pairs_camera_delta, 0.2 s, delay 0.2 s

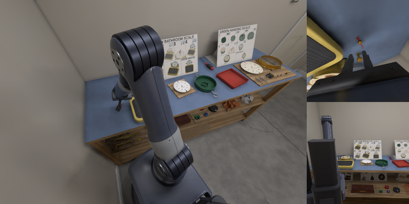R -206 -22 788, -23 17 96, -97 7 -24, 29. Base. Camera 675, 0 -61 -79

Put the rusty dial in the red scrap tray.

position x=+88 y=-35 z=-27 rotation rx=+3.0 ry=-12.1 rz=+38.2 grip=-7 | base forward=+0 left=+0 turn_left=+0.0
